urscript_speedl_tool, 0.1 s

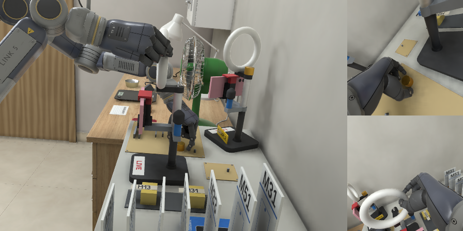R -14 122 703, 60 50 63, 79 -22 -57, 8, tips 15 31 124, 15 61 125, 7 45 63, -10 43 56, -22 42 51. L 60 434 903, -3 100 -6, -86 0 50, 27, tips 15 -17 124, 15 -76 125, 6 -43 75, -10 -40 66, -21 -39 60. Camera 453, 3 35 94, 100 -9 0

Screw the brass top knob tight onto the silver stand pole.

speedl(in_tool([0.000, 0.000, 0.000, 0.00, 0.00, 0.00]), a=5) # right
rq_move(255) # right
set_thumb([0.000, 0.000, 0.000]) # right
set_index([0.000, 0.000, 0.000]) # right
set_middle([0.000, 0.000, 0.000]) # right
set_ring([0.000, 0.000, 0.000]) # right
set_little([0.000, 0.000, 0.000]) # right
speedl(in_tool([0.000, 0.000, 0.000, 0.00, 0.00, 0.00]), a=5) # left
rq_move(200) # left
set_thumb([-0.001, -0.026, 0.000]) # left
set_index([0.000, 0.025, 0.000]) # left
set_middle([0.000, 0.000, 0.000]) # left
set_ring([0.000, 0.000, 0.000]) # left
set_little([0.000, 0.000, 0.000]) # left
